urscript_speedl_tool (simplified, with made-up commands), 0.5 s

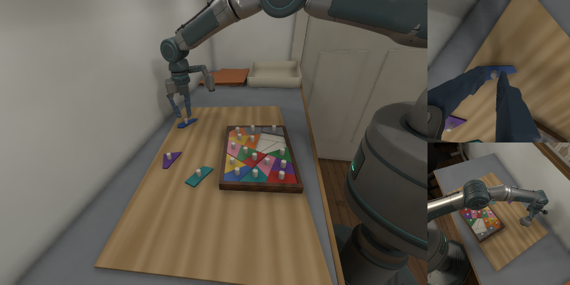R -144 374 729, 0 100 0, 97 0 24, 23. Base. Camera 428, -5 59 81, 100 8 0

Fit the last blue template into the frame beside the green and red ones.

speedl(in_tool([0.001, -0.008, 0.046, -0.01, 0.00, 0.00]), a=5)
rq_move(231)
set_base([0.000, 0.000, 0.000])
